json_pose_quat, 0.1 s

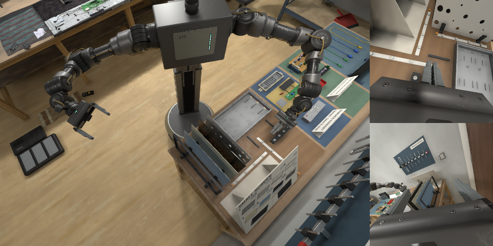R 476 -496 424, 67 74 -7, 71 -67 -23, 110. L 561 374 126, 35 -63 -70, -87 -49 0, 3. Base. Camera 881 -182 1121, -44 6 -90, 20 98 -3
{"right": {"position": [0.476, -0.496, 0.424], "rotation": [0.346, -0.699, -0.215, -0.588], "gripper": 0.110}, "left": {"position": [0.561, 0.374, 0.126], "rotation": [0.197, 0.795, -0.464, 0.337], "gripper": 0.003}, "base": [0.000, 0.000, 0.000]}

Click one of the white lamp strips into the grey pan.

{"left": {"position": [0.584, 0.379, 0.109], "gripper": 0.017}}
